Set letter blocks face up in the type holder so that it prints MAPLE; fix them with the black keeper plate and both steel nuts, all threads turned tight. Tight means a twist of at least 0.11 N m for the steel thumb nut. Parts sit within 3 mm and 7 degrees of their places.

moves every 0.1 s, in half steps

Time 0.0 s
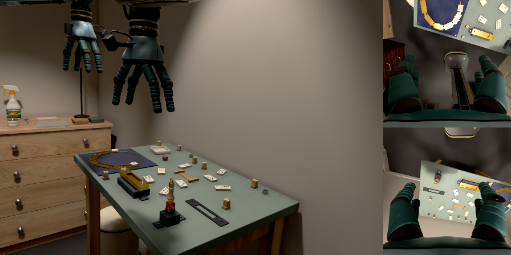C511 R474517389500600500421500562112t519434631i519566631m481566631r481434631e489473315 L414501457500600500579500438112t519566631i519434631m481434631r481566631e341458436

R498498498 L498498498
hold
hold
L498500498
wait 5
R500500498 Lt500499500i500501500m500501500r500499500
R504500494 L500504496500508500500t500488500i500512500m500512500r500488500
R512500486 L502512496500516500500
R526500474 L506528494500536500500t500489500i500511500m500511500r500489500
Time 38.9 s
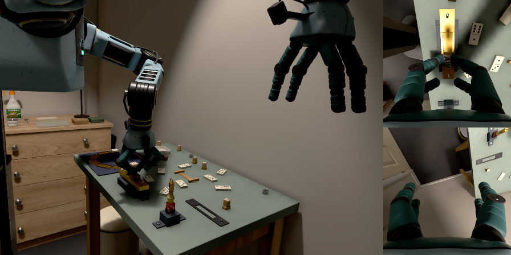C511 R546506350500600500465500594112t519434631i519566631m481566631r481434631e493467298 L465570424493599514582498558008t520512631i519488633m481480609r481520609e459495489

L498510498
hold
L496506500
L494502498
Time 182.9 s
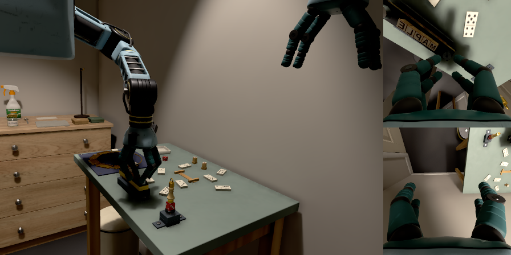C511 R557491364500600500441500581112t519434631i519566631m481566631r481434631e520452299 L469568414500600500595500470021t519519631i519481631m481482630r481517630e434481474

L522500504500332498500e482542496
L520500510500332498500
L518504514500334500500
L514508520500334500500
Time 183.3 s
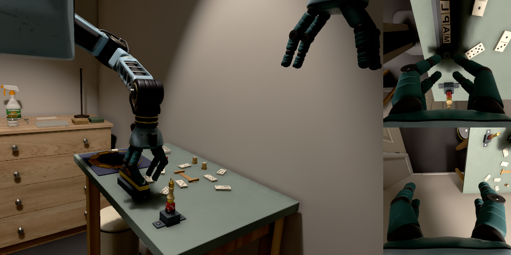C511 R557491364500600500441500581112t519434631i519566631m481566631r481434631e520452299 L473568415500600500576500565022t519519631i519481631m481481631r481519631e431488474

L510516524500334500500
L506522526500340498500e466542496
L502520520500382498500e476530496
L498512512500430498500
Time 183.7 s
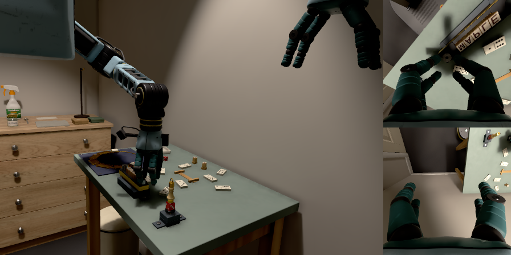C511 R557491364500600500441500581112t519434631i519566631m481566631r481434631e520452299 L475571418500600500511500599022t519519631i519481631m481481631r481519631e426494474

hold
hold
L498500500500498500500
hold
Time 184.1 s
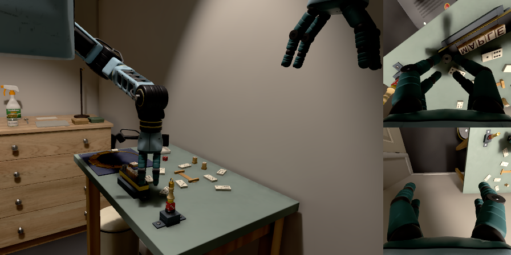C511 R557491364500600500441500581112t519434631i519566631m481566631r481434631e520452299 L475572419500600500490500599022t519519631i519481631m481481631r481519631e425495474

hold
Lt500496500i500504500m500504500r500496500
hold
Lt500496500
Li500503499m500503499r500497499
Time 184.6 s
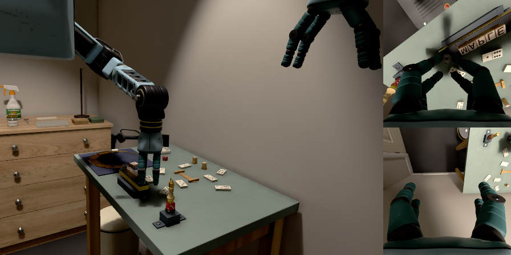C511 R557491364500600500441500581112t519434631i519566631m481566631r481434631e520452299 L475572419500600500490500599015t519515631i519484631m481484631r481516631e425495474

Lt500493497i500511496m500510496r500490496
Lt500488495i500520492m500519492r500482492
L498500498500508500500t500486493i500522489m500520490r500480490
L496498492500550500500t500485494i500523489m500515493r500485493
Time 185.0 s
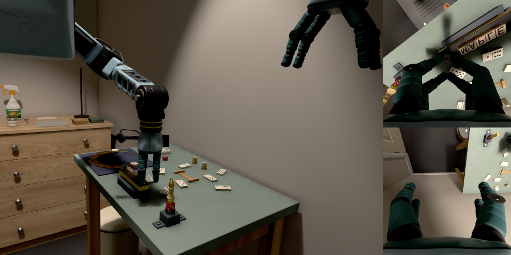C511 R557491364500600500441500581112t519434631i519566631m481566631r481434631e520452299 L475572419500600500492500600011t519513630i519486630m481495627r481506627e425495474

L494498484500598500500t499486495i500521491m500511495r500488495
L492498478500638500500t499487495r500489495
L486500476500656500500t500488495i500520491m500510495r500490495e536464496
L482500478500664500500t500489496i500517493m500508497r500493497
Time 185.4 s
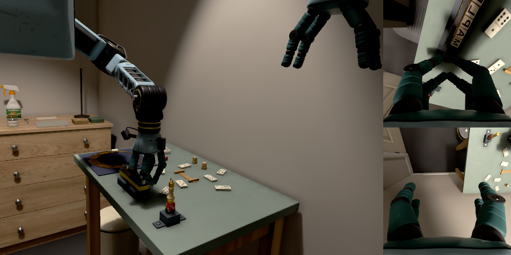C511 R557491364500600500441500581112t519434631i519566631m481566631r481434631e520452299 L474572417500600500548500588011t518514630i519486630m481494627r481506627e429492473

L478500482500666500500t500491497i500515494m500506498r500495498
L474498488500666500500t500492497i500513495m500504498r500496498
L472498494500666500500t500493498i500512496m500503499r500497499
L470500500500666500500t500494498i500510497m500501500r500499500e524454502
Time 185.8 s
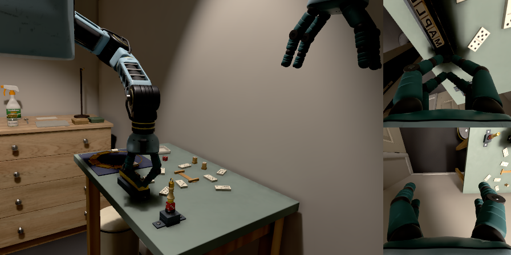C511 R557491364500600500441500581112t519434631i519566631m481566631r481434631e520452299 L471572414500600500598500518012t519514631i519485631m481494628r481506628e433485473

L470500506500668500500i500509497m500500499r500500499
L472500512502668502500t500495498i500508497m500499500r500501500
L476500516502668502500t500496499i500506498m500498501r500502501
L480500522502666500500m500499501r500501501
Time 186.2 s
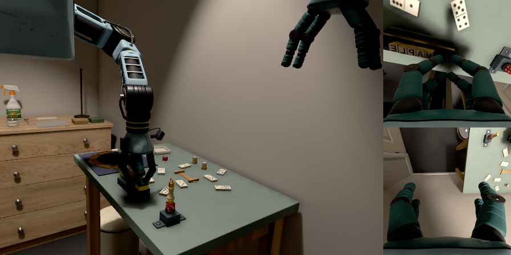C511 R557491364500600500441500581112t519434631i519566631m481566631r481434631e520452299 L466572416500600500568500427013t519515631i519485631m481492629r481508628e437478474

L484500522500658500500t500494498i500508497m500501500r500499500e518446500
L490500518500618500500t500495498e514460498
L494500512500570502500i500507498m500500499r500500499
Lt500496499i500506498m500499500r500501500
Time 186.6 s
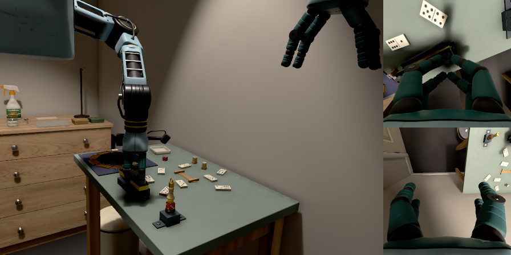C511 R557491364500600500441500581112t519434631i519566631m481566631r481434631e520452299 L465572418500600500514500401013t519515631i519485631m481492628r481508628e439471474

hold
Lt500494498i499509497m500501500r500499500
Lm500502499r500498499
L498498500t500495498i500507497
L498492500t500498500i500502499m500500499r500500499
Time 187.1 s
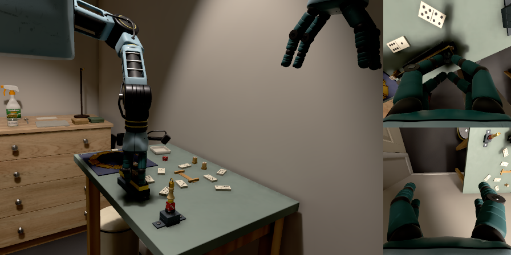C511 R557491364500600500441500581112t519434631i519566631m481566631r481434631e520452299 L465572418500600500511500401013t519515631i519485631m481493628r481507628e439471473

L498486500500492500500t500501500i500499500m500498500r500502500
L500480494500458498500t500504500i500497500m500496501r500504501
L502476488500418498500t500504500i500496500m500495501r500505501
L504482482500384498500m500494501r500506501
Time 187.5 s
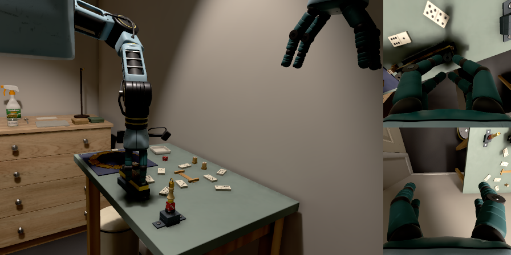C511 R557491364500600500441500581112t519434631i519566631m481566631r481434631e520452299 L465570418500600500528500404019t519518631i519483631m481490628r481510628e438471474

L508490482500368500500m500493502r500507502
L512496484500362500500m500494502r500506502e490538498
L516498488500360500500m500495502r500505502e490538496
L518500490500358500500e490536496
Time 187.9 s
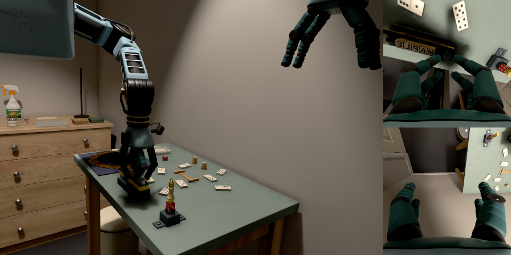C511 R557491364500600500441500581112t519434631i519566631m481566631r481434631e520452299 L467568415500600500578500438022t519519631i519481631m481483630r481517630e436477474

L518500494500358498500e488538496
L520504498500358498500e486538496
L518508502500358498500m500499500r500501500
L518516508500358498500
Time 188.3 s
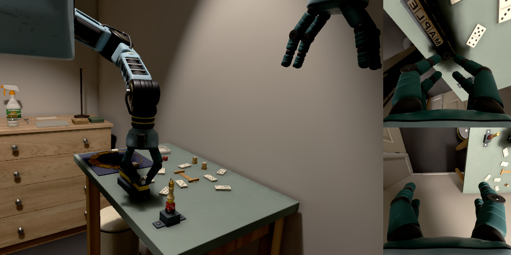C511 R557491364500600500441500581112t519434631i519566631m481566631r481434631e520452299 L471569414500600500598500518022t519519631i519481631m481481631r481519631e434483474

L516524510500366500500
L510520510500402500500
L504514506500442500500
hold
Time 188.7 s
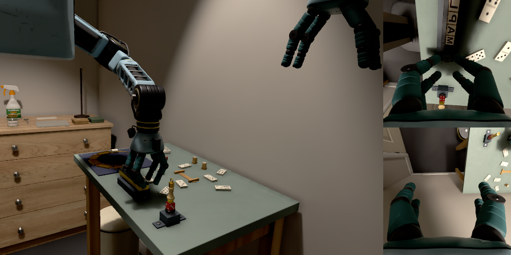C511 R557491364500600500441500581112t519434631i519566631m481566631r481434631e520452299 L473572415499600500571500570022t519519631i519481631m481481631r481519631e431489473

L498502500500492498500
L498500500
hold
Lt500495500i500505500m500505500r500496500
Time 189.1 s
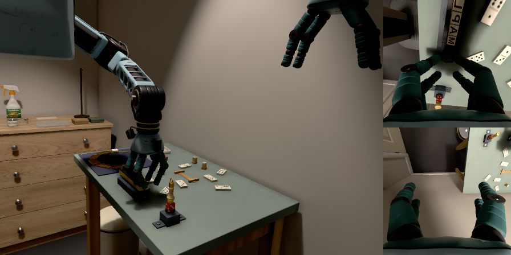C511 R557491364500600500441500581112t519434631i519566631m481566631r481434631e520452299 L473572416500600500569500573022t519519631i519481631m481481631r481519631e431489473

hold
Lr500496500
Lt500497499i500504499m500504499r500496499
Lt500493497i500511496m500510496r500489496
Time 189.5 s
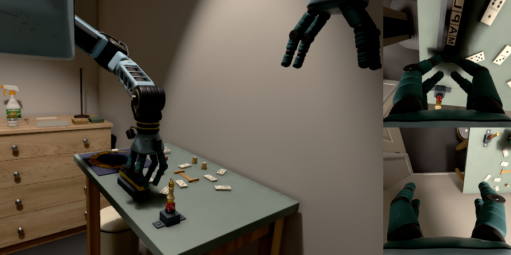C511 R557491364500600500441500581112t519434631i519566631m481566631r481434631e520452299 L473572416500600500569500572014t519515631i519484631m481486631r481514630e431489473

Lt500488495i500518492m500517492r500483493
L496498500500506500500t500490495i500516493m500513494r500487494
L492498496500542500500t500490496m500507497r500493497
L486498492500582500500t500491497i500514495m500504499r500496499
